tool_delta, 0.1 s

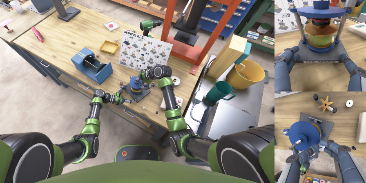R 37 759 440, -13 99 7, 90 14 -42, 5, tips 0 -11 142, 12 7 145, -12 16 147. L -54 868 437, 67 45 59, 63 7 -78, 109, tips 0 63 146, 12 -63 147, -12 -64 147. Base. Camera 1802, 0 89 46, 100 0 0

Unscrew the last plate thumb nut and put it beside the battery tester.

R500499502500493462495t500519489i500484492m500479491 L490503503500497501501t500501500i500500500m500501500 B500500500
